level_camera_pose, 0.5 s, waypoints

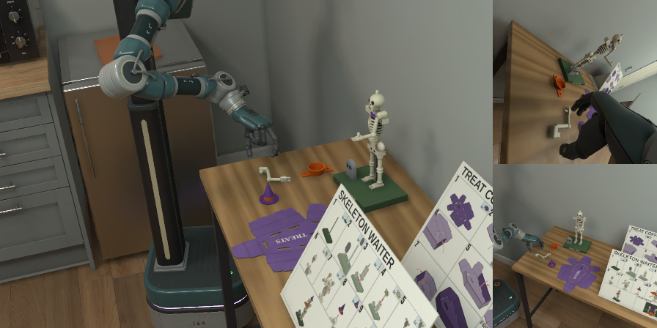R -37 1015 1749, 5 95 -32, 87 -20 -45, 64, tips 15 4 125, 24 84 126, 6 82 125, -10 40 66, -22 39 59. Base. Camera 1903, -4 51 86, 100 8 0
R491754687505595468587480455064t500500500i500500500m500500500r500500500l500500500 B500500500

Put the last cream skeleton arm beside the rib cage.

R494754683500597476563482425031t500520500i500483500m500485500r500501500
